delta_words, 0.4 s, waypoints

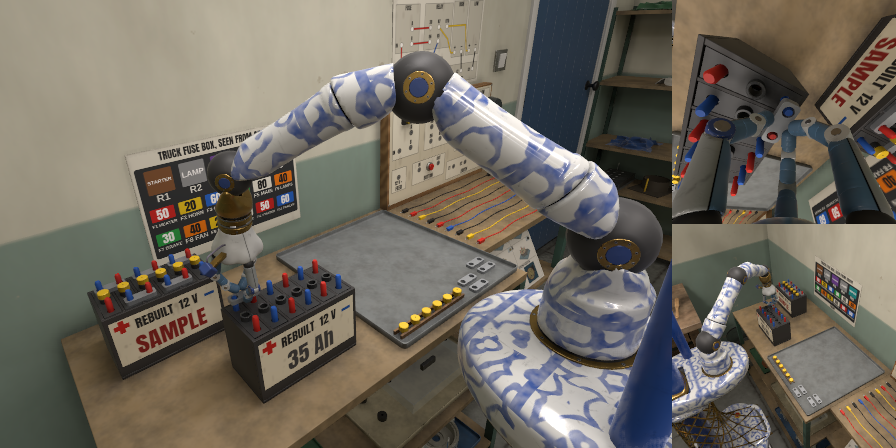R -205 474 679, -9 99 11, -63 -14 76, 15, tips 0 -21 146, 6 11 143, -7 11 143. Base. Camera 666, -2 45 90, 100 4 0

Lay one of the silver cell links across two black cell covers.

R down 20 away 1 close 15t500518492i492488493m508489493 B500500500
